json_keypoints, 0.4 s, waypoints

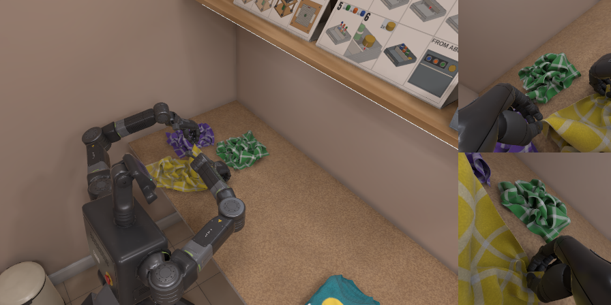R 551 208 13, 2 7 -100, 99 14 3, 3, tips 17 43 121, 21 59 123, 4 62 124, -12 60 121, -28 62 109. L 541 375 134, 4 -10 -99, -99 15 -6, 0, tips 15 -43 123, 21 -57 126, 4 -57 125, -13 -52 121, -28 -53 109. Base. Camera -125 -786 1239, 45 60 -66, 79 -62 -2
{"right": {"points": [548.5, 199.4, 133.0, 540.2, 206.5, 12.9, 562.6, 209.7, 13.7], "thumb": [16.8, 42.7, 120.8], "index": [21.1, 58.6, 123.4], "middle": [4.2, 62.2, 123.8], "ring": [-12.5, 60.1, 121.4], "little": [-27.5, 62.4, 109.4]}, "left": {"points": [535.7, 387.9, 252.8, 531.2, 376.9, 133.0, 550.9, 373.8, 134.2], "thumb": [15.0, -42.7, 123.3], "index": [21.0, -56.5, 125.8], "middle": [4.1, -56.8, 124.9], "ring": [-12.6, -52.0, 121.3], "little": [-27.9, -53.5, 109.1]}, "base": [0.0, 0.0, 0.000]}

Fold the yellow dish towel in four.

{"right": {"points": [546.6, 199.2, 131.7, 539.8, 206.4, 11.7, 559.6, 209.2, 12.4], "thumb": [16.4, 49.9, 118.9], "index": [20.6, 53.1, 122.1], "middle": [4.1, 57.5, 123.3], "ring": [-12.5, 57.8, 121.5], "little": [-27.6, 58.9, 109.4]}, "left": {"points": [535.9, 387.9, 252.7, 531.4, 376.9, 132.9, 551.1, 373.8, 134.1], "thumb": [15.6, -45.3, 122.4], "index": [20.5, -52.9, 124.6], "middle": [4.1, -56.7, 125.0], "ring": [-12.6, -52.1, 121.3], "little": [-27.9, -53.8, 109.2]}}
